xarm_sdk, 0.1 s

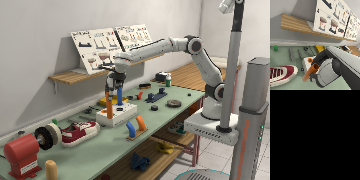R 539 476 234, 11 11 -99, 76 -65 1, 26, tips 22 41 176, 34 91 178, 8 87 178, -15 61 79, -31 59 72. Base. Camera -458 1506 762, 58 -75 -32, -79 -62 0
arm.set_servo_cartesian([538.7, 476.2, 233.9, 179.2, -9.1, 49.8])
arm.set_gripper_position(164)
arm.move_thumb(21.7, 41.4, 176.1)
arm.move_index(34.3, 90.7, 178.1)
arm.move_middle(8.5, 87.4, 178.0)
arm.move_ring(-14.7, 61.0, 79.3)
arm.move_little(-31.3, 59.4, 72.4)
base.move(0.0, 0.0, 0.0)

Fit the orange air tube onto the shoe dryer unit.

arm.set_servo_cartesian([573.5, 435.1, 241.5, 178.1, -9.0, 42.0])
arm.set_gripper_position(72)
arm.move_thumb(23.4, 62.8, 169.7)
arm.move_index(32.5, 79.1, 174.9)
arm.move_middle(8.0, 77.7, 173.6)
arm.move_ring(-14.7, 60.8, 79.4)
arm.move_little(-30.6, 59.3, 72.4)
